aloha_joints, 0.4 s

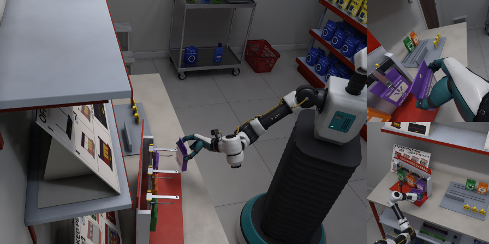R joints 26 40 91 -25 -105 139, 439 -634 178, 51 -63 -58, -79 -61 -2, 82, tips 15 0 125, 24 97 126, 6 97 125, -10 43 56, -22 42 51. Torso joints 316. Base. Camera 1455 -385 1226, -74 -19 -65, -33 94 10
[0.454, 0.695, 1.591, -0.439, -1.839, 2.422, 0.85, 0.015, 0.000, 0.125, 0.024, 0.097, 0.126, 0.006, 0.097, 0.125, -0.010, 0.043, 0.056, -0.022, 0.042, 0.051, 0.316, 0.000, 0.000, 0.000]

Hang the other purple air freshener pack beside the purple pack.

[0.767, 0.472, 1.135, -0.776, -1.829, 2.515, 0.70, 0.015, 0.007, 0.126, 0.023, 0.093, 0.127, 0.006, 0.094, 0.125, -0.010, 0.042, 0.056, -0.022, 0.042, 0.051, 0.316, 0.000, 0.000, 0.001]
